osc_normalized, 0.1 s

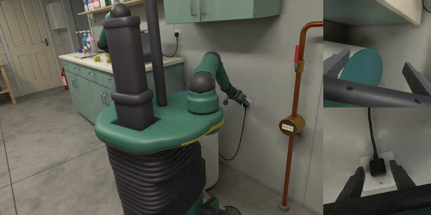R 767 -131 631, 71 -21 -67, 28 96 0, 52. L 346 470 988, 78 -7 -62, 57 -31 76, 110. Base. Camera -751 -650 1260, 71 60 -36, 61 -79 -11

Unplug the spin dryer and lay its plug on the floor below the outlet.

[0.013, -0.007, -0.008, 0.000, 0.000, 0.000, 0.05, 0.000, 0.000, 0.000, 0.000, 0.000, 0.000, -1.00, 0.000, 0.000, 0.000]
